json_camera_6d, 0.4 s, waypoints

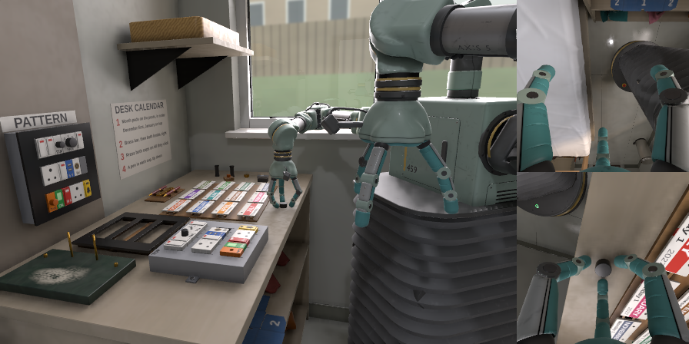R 86 103 1138, 3 97 24, -89 -8 44, 40, tips 0 -28 147, 24 14 147, -25 14 146. L 196 44 498, 3 97 24, -26 -23 94, 142, tips 0 82 147, 71 -41 147, -71 -41 147. Base. Camera 398, -3 -97 -24
{"right": {"position": [0.086, 0.103, 1.138], "rotation": [-0.448, 0.232, -0.864, -0.894, -0.080, 0.442], "gripper": 0.040, "thumb": [0.000, -0.028, 0.147], "index": [0.024, 0.014, 0.147], "middle": [-0.025, 0.014, 0.146]}, "left": {"position": [0.196, 0.044, 0.498], "rotation": [-0.966, 0.091, -0.243, -0.258, -0.228, 0.939], "gripper": 0.142, "thumb": [0.000, 0.082, 0.147], "index": [0.071, -0.041, 0.147], "middle": [-0.071, -0.041, 0.147]}, "base": [0.000, 0.000, 0.000]}

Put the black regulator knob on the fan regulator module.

{"right": {"position": [0.086, 0.103, 1.139], "rotation": [-0.448, 0.232, -0.864, -0.894, -0.080, 0.442], "gripper": 0.028, "thumb": [0.000, -0.021, 0.147], "index": [0.018, 0.010, 0.147], "middle": [-0.019, 0.011, 0.147]}, "left": {"position": [0.196, 0.044, 0.498], "rotation": [-0.966, 0.091, -0.243, -0.258, -0.228, 0.939], "gripper": 0.142, "thumb": [0.000, 0.082, 0.147], "index": [0.071, -0.041, 0.147], "middle": [-0.071, -0.041, 0.147]}, "base": [0.000, 0.000, 0.000]}
